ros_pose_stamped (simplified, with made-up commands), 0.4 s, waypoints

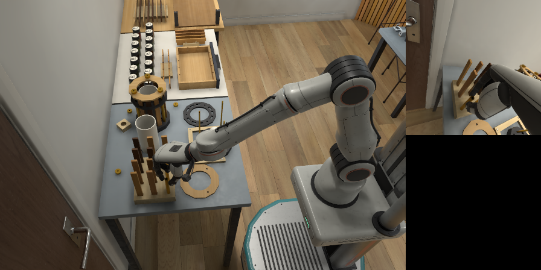R 672 -89 953, 14 7 -99, 80 -59 7, 7, tips 21 46 176, 22 86 178, 9 62 105, -14 57 94, -30 56 85. Base. Camera 606 531 1950, -7 -63 -77, -99 11 0
pose: {position: {x: 0.6724, y: -0.0894, z: 0.9532}, orientation: {x: 0.888, y: 0.453, z: 0.076, w: 0.001}}
gripper: {position: 0.0066}
thumb: {thumb_x: 0.0210, thumb_y: 0.0463, thumb_z: 0.1764}
index: {index_x: 0.0222, index_y: 0.0865, index_z: 0.1780}
middle: {middle_x: 0.0091, middle_y: 0.0619, middle_z: 0.1053}
ring: {ring_x: -0.0142, ring_y: 0.0571, ring_z: 0.0939}
little: {little_x: -0.0304, little_y: 0.0556, little_z: 0.0847}
base: {forward: 0.0000, left: 0.0000, turn_left: 0.000}

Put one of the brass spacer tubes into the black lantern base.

pose: {position: {x: 0.6725, y: -0.0892, z: 0.9532}, orientation: {x: 0.888, y: 0.453, z: 0.077, w: -0.004}}
gripper: {position: 0.0000}
thumb: {thumb_x: 0.0211, thumb_y: 0.0538, thumb_z: 0.1765}
index: {index_x: 0.0223, index_y: 0.0786, index_z: 0.1781}
middle: {middle_x: 0.0090, middle_y: 0.0618, middle_z: 0.1053}
ring: {ring_x: -0.0139, ring_y: 0.0575, ring_z: 0.0939}
little: {little_x: -0.0299, little_y: 0.0550, little_z: 0.0850}
base: {forward: 0.0000, left: 0.0003, turn_left: 0.000}
